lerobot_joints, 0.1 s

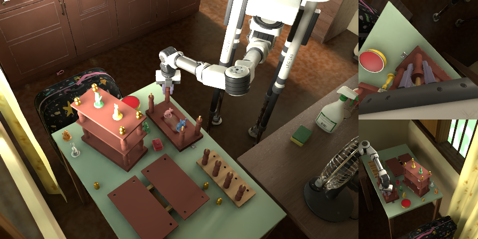R joints 1 101 104 121 -92 -73 -145, 451 -356 114, 0 0 -100, -41 91 0, 24. Torso joints 666. Base. Camera 1466 -3 1276, -59 -17 -79, -33 94 5
{"j1.pos": 1.2, "j2.pos": 100.7, "j3.pos": 104.1, "j4.pos": 120.8, "j5.pos": -92.4, "j6.pos": -72.6, "j7.pos": -144.7, "grip.pos": 22, "t1.pos": 665.7, "forward.pos": 0.0, "left.pos": 0.0, "turn_left.pos": 0.0}

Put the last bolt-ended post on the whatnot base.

{"j1.pos": 1.9, "j2.pos": 100.9, "j3.pos": 104.7, "j4.pos": 120.6, "j5.pos": -92.3, "j6.pos": -71.9, "j7.pos": -145.0, "grip.pos": 0, "t1.pos": 665.5, "forward.pos": 0.0, "left.pos": 0.0, "turn_left.pos": 0.0}
